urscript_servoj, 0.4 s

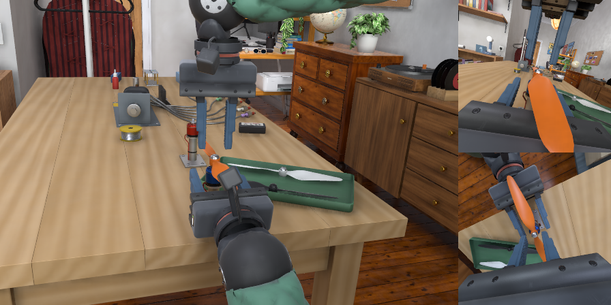R joints 103 9 -112 67 -70 77 74, 928 85 136, 0 0 -100, 35 94 0, 29. L joints 17 -8 -6 101 9 -19 166, 928 84 75, 97 -17 17, -18 -98 0, 56. Torso joints 587. Camera 350 353 341, 84 -43 -33, -44 -90 4
servoj([1.8038, 0.1528, -1.9501, 1.1743, -1.2257, 1.3475, 1.2929]) # right
rq_move(187) # right
servoj([0.3033, -0.1373, -0.1079, 1.7628, 0.1515, -0.3342, 2.9053]) # left
rq_move(124) # left
set_torso([0.587])

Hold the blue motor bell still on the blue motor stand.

servoj([1.8029, 0.1519, -1.9501, 1.1729, -1.2257, 1.3476, 1.2923]) # right
servoj([0.3029, -0.1346, -0.1062, 1.7632, 0.1543, -0.3347, 2.9039]) # left
